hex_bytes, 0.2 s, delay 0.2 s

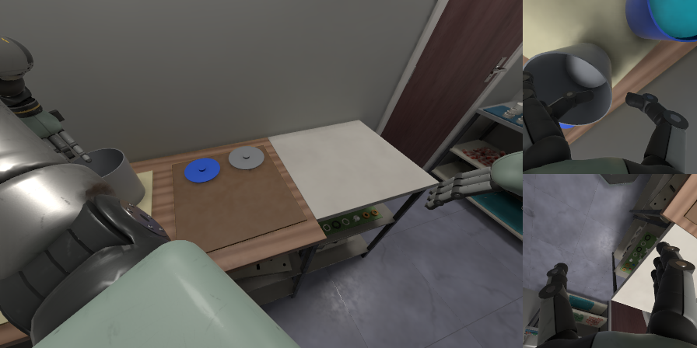R 416 327 211, 0 100 0, -76 0 64, 126, tips 0 -75 145, 23 74 147, 0 74 147, -23 74 147. L -626 415 500, 1 100 0, -83 1 57, 42, tips 0 31 129, 23 -102 129, 0 -29 131, -23 -101 131. Base. Head 40 45. Camera 629, 0 71 70, 100 0 0

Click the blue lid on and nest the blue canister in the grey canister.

80080080080080080000080080080080080080080080080080080080063B6BA7B77FE7FF7E3A8F800800800800800800800800800800800800800800800800800
